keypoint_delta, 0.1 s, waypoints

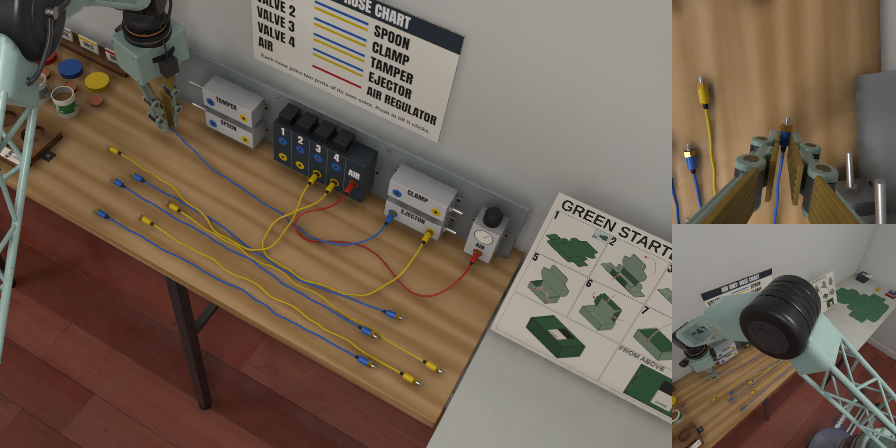R -299 1192 1097, 1 100 1, 69 -1 72, 11. Base. Camera 2098, 4 82 57, 100 -5 0

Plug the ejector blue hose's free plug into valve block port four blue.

R569478450502500511494500486 B500500500
